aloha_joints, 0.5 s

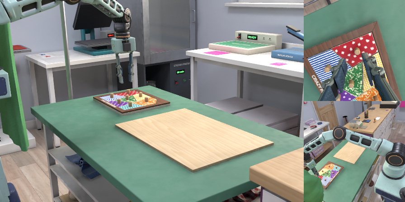R joints -4 69 33 53 -35 65 -50, 669 202 95, 2 0 -100, 99 -12 2, 35. Torso joints 459. Base. Camera -138 -1324 477, 50 82 -28, 84 -53 -4
[-0.069, 1.209, 0.573, 0.925, -0.606, 1.129, -0.876, 0.25, 0.459, 0.000, 0.000, 0.000]

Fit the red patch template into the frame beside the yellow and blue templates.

[0.101, 0.855, 0.640, 1.485, -0.582, 0.986, -0.750, 0.25, 0.459, 0.000, 0.000, 0.000]
